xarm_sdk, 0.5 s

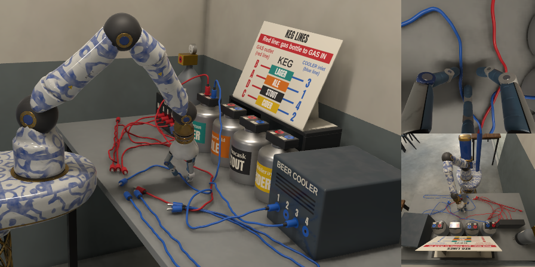R 514 -17 788, 19 30 -93, 85 -52 1, 38, tips 0 -27 146, 23 13 146, -24 13 146. Base. Camera -202 -1406 1478, 46 83 -33, 88 -46 6
arm.set_servo_cartesian([514.2, -17.3, 787.9, 179.5, -21.1, 58.6])
arm.set_gripper_position(228)
arm.move_thumb(0.0, -27.3, 146.5)
arm.move_index(23.0, 13.2, 146.4)
arm.move_middle(-23.8, 13.5, 146.3)
base.move(0.0, 0.0, 0.0)

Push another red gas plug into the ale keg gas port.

arm.set_servo_cartesian([513.9, -16.8, 827.4, 179.5, -21.1, 58.6])
arm.set_gripper_position(221)
arm.move_thumb(0.0, -26.9, 146.4)
arm.move_index(23.5, 13.5, 146.5)
arm.move_middle(-22.7, 13.3, 146.3)
base.move(0.1, 0.0, 0.0)
